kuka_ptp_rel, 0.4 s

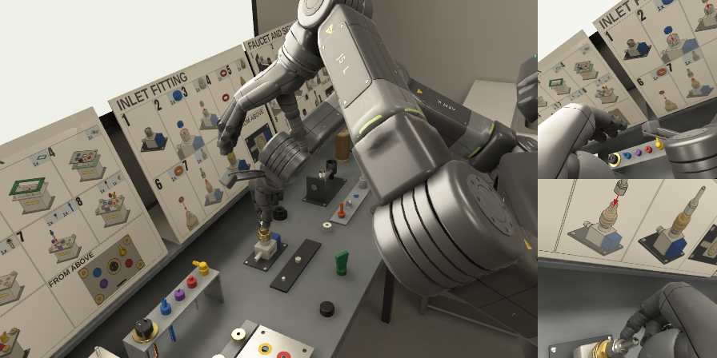R joints 126 8 -112 80 -91 99 -61, 556 -72 100, 0 0 -100, 56 -83 0, 6, tips 16 33 124, 16 63 124, 6 45 72, -9 40 65, -21 40 58. L joints 139 20 -85 75 94 -98 56, 500 67 350, 0 0 -100, -100 0 0, 96, tips 15 12 123, 21 -106 124, 4 -106 125, -13 -107 122, -28 -104 102. Torso joints 220. Base. Camera 340 647 638, 23 -83 -51, -97 -23 -6

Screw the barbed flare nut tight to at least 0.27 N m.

R: PTP_REL {A1 0.03, A2 0.03, A3 0.02, A4 0.09, A5 0.01, A6 0.02, A7 0.06}
R: GRIP(10.9)
R: SET_thumb({thumb_x -10.6, thumb_y -0.9, thumb_z 0.0})
R: SET_index({index_x 10.0, index_y 1.2, index_z -0.2})
L: PTP_REL {A1 0.03, A2 0.02, A3 0.02, A4 0.07, A5 0.02, A6 -0.02, A7 0.05}
